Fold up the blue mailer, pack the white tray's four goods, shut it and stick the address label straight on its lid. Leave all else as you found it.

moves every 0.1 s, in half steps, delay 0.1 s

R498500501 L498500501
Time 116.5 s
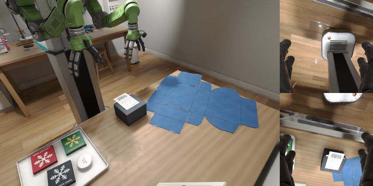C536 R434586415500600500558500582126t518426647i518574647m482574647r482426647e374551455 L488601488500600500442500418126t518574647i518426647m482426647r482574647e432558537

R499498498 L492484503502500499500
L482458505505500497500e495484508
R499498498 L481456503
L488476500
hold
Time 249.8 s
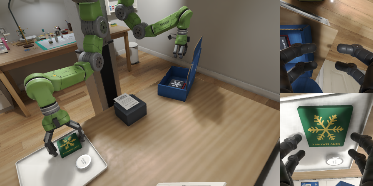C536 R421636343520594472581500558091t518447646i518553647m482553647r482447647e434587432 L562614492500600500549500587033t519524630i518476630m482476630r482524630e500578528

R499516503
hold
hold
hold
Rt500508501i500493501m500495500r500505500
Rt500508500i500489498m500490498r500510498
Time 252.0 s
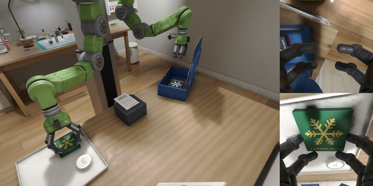C536 R421638343519594472582501557076t518451646i518543643m482525640r482475640e434587433 L562614492500600500549500587033t519524630i518476630m482476630r482524630e500578528

R501438502
R501466502t500513500i501482498
R499490503
hold
hold
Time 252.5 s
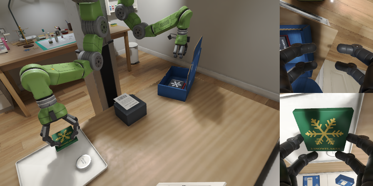C536 R421627343519594472582500557076t518451647i518543643m482525640r482475640e434586431 L562614492500600500549500587033t519524630i518476630m482476630r482524630e500578528

R527464505
R558430510
R581430517500496500500
R591452519500492500500
R600476519502490499500
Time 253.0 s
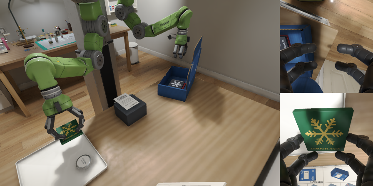C536 R429618344519594472582500557076t518451647i518543643m482525640r482475640e436584432 L562614491501600500549500587033t519524630i518476630m482476630r482524630e500578528

R607492520501488497500
R609498524499488498500
R609498530499488498500
R609498534501488497500
R607498538501490497500
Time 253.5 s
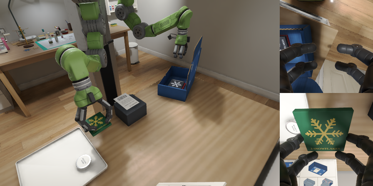C536 R456614349521594474576501565076t518451647i518543643m482525640r482475640e441585437 L562614492501600500549500587033t519524630i518476630m482476630r482524630e500578528

R606498541499490498500
R605498543499490498500
R601498550501490497500
R596498554501490497500
R592500563500490500500
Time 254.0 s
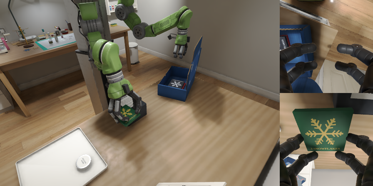C536 R484613359524594476570501571076t518451647i518543643m482525640r482475640e444586440 L562614492501600500549500587033t519524630i518476630m482476630r482524630e500578528

R589498571500490500500
R586498574501490497500
R583500576501490497500
R576500581501490497500
R571498588501490497500
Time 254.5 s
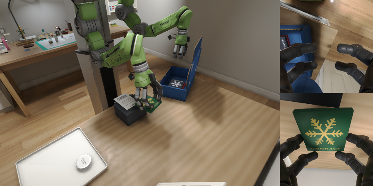C536 R508613376526594478564501577076t518451647i518543643m482525640r482475640e446587443 L562614492501600500549500587033t519524630i518476630m482476630r482524630e500578528

R562498594502490499500
R557498597502488499500
R556498600501490497500
R555500598501490497500
R558500599502490499500
